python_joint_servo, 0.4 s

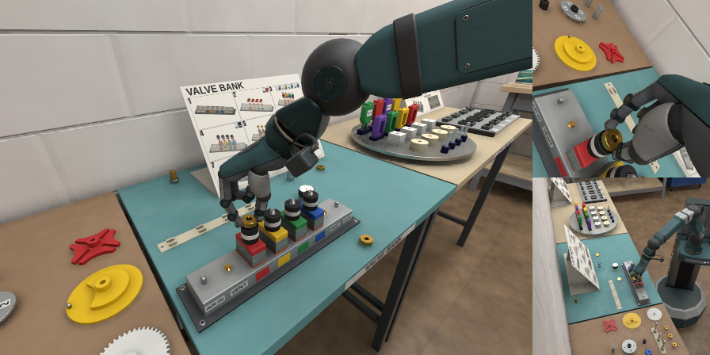R joints 38 23 85 35 0, 567 -373 118, 0 0 -100, 79 -61 0, 0, tips 2 35 124, 26 56 125, 7 44 70. Torso joints 472. Base. Camera 600 -56 360, -17 -86 -47, -98 21 -2
arm.servo_j([0.658, 0.404, 1.488, 0.604, -0.004])
arm.gripper.move(0.000)
arm.move_thumb(0.002, 0.035, 0.124)
arm.move_index(0.026, 0.056, 0.125)
arm.move_middle(0.007, 0.044, 0.070)
torso.move(0.472)
base.move(0.000, 0.000, 0.000)

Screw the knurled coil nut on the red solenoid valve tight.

arm.servo_j([0.659, 0.404, 1.488, 0.605, -0.005])
arm.move_thumb(0.017, 0.045, 0.121)
arm.move_index(0.021, 0.045, 0.120)
arm.move_middle(0.007, 0.043, 0.070)
